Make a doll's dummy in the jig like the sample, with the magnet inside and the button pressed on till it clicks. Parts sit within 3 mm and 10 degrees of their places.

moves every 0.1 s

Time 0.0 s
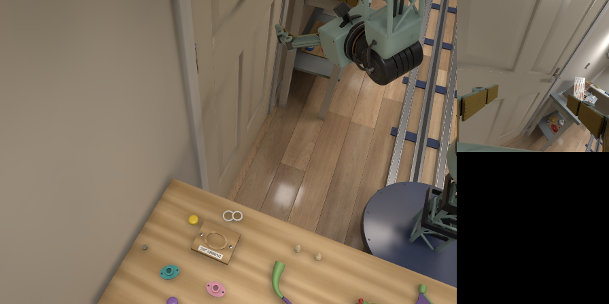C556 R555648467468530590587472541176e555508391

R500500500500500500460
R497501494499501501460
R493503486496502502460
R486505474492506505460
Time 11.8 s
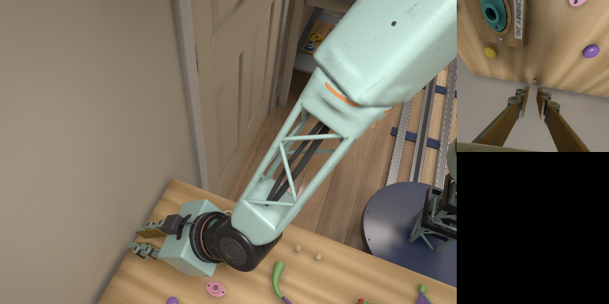C556 R451699327433569525465500406024e555534327

hold
hold
hold
R500506500
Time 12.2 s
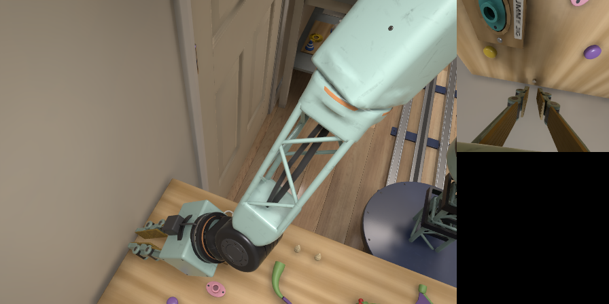C556 R451699327432569525466500406024e555535327

R500511500
R500514500
R500511500
R501507500
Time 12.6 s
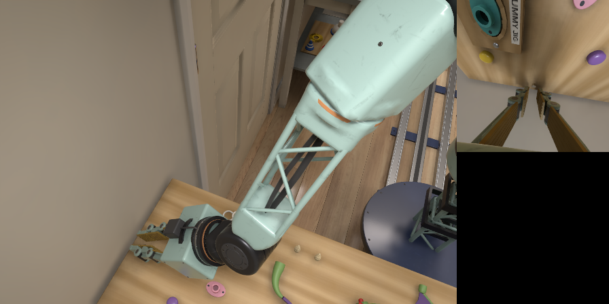C556 R451704327432569525466500406024e553539327

R500504500
hold
hold
R500500500500500500476
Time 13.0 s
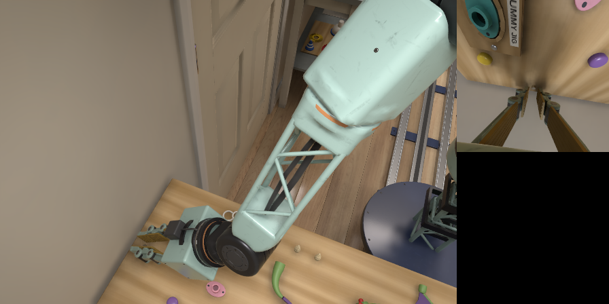C556 R451705327432569525466500406024e553539326

hold
hold
hold
hold
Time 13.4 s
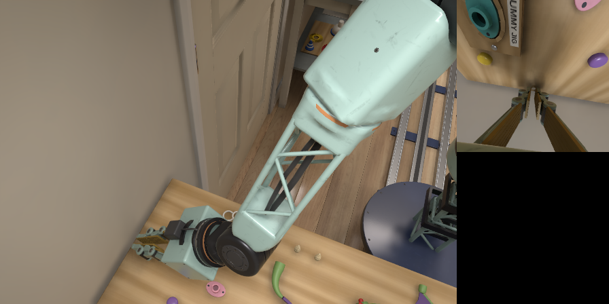C556 R451705327432569525466500406011e553539326

hold
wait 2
R501491500500498500500
R505481500500496500500
R517473502500492500500
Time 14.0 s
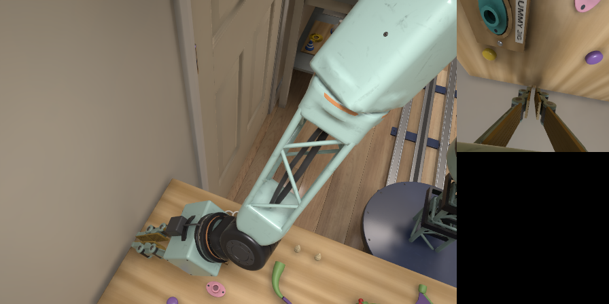C556 R451701326431568523468500405011e554536327

R530474504500487499500
R542480505500484499500
R549488505500484499500
R552497505500484499500
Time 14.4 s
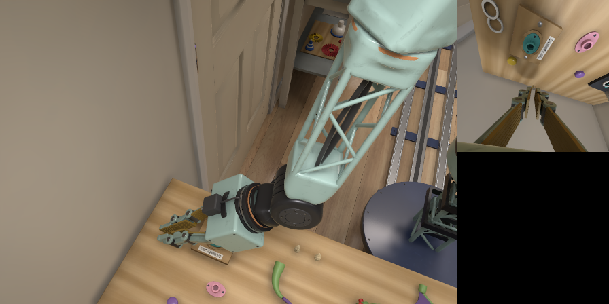C556 R470692328427568507491501400011e559521334

R554501506500483499500
R551504505499483499500
R545506504499485499500
R533509503499489499500
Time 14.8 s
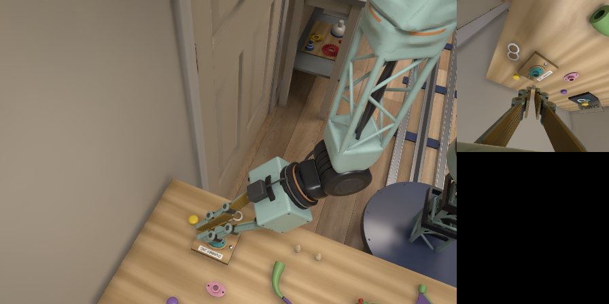C556 R490693330427568492512501401011e559518339

R520510502499493499500
R509509501
R503506501500498499500
hold
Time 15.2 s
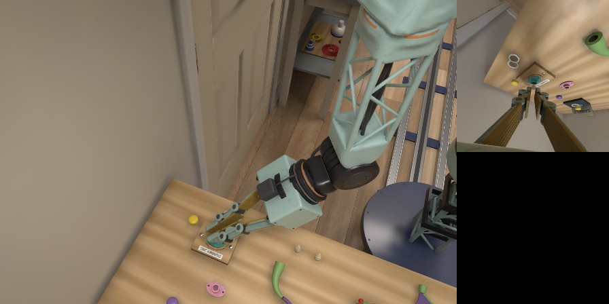C556 R494696330428568488517500401011e557520341

R499501500
hold
hold
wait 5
R500500500501500498500
